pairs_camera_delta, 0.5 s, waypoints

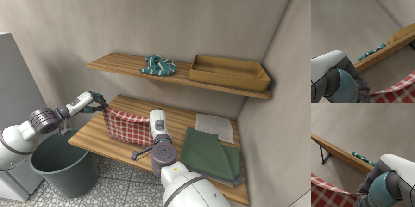R 1 75 691, -2 6 100, 1 -100 6, 0, tips 22 47 154, 30 64 155, 6 60 155. L -269 11 762, 50 17 85, -42 90 7, 0, tips 21 -48 154, 31 -64 155, 6 -61 154. Base. Camera 1504, 2 -82 -57

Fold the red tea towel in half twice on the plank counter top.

R: position x=+0 y=-1 z=-1 thumb thumb_x=+2 thumb_y=+18 thumb_z=-6 index index_x=-1 index_y=-13 index_z=-5 middle middle_x=+1 middle_y=-5 middle_z=-3 | L: position x=+0 y=-2 z=+0 rotation rx=-0.3 ry=-0.1 rz=+0.0 thumb thumb_x=+2 thumb_y=-18 thumb_z=-6 index index_x=-1 index_y=+13 index_z=-5 middle middle_x=+0 middle_y=+4 middle_z=-2
